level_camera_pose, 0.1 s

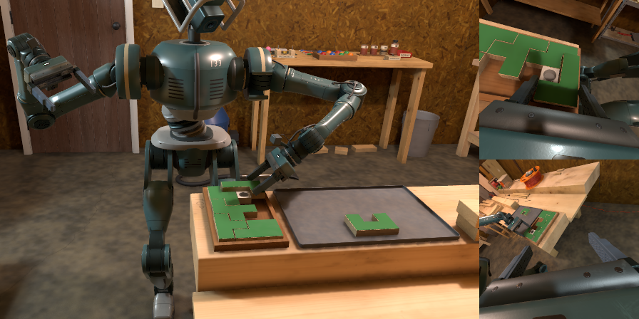R -421 304 1079, 73 51 -45, -61 21 -76, 110. L 69 551 1121, -76 64 -12, -17 0 99, 78. Base. Camera 602, 2 39 92, 100 -5 0
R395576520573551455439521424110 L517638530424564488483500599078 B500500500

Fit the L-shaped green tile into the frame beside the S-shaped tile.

L517639530424564487483500599069
